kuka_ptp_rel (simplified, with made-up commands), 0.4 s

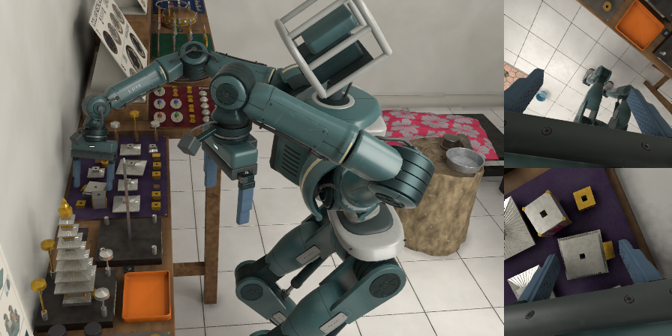R joints 103 22 -123 58 -45 59 -55, 620 -127 20, 9 37 -92, 97 -23 0, 78. L joints 3 127 27 97 -49 109 -136, 323 383 337, 2 3 -100, 37 -93 -2, 110. Torso joints 266. Base. Camera 423 1172 923, -15 -82 -55, -99 14 6

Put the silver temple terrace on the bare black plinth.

R: PTP_REL {A1 -0.58, A2 0.20, A3 0.32, A4 -0.23, A5 0.17, A6 -0.24, A7 -0.48}
R: GRIP(32.8)
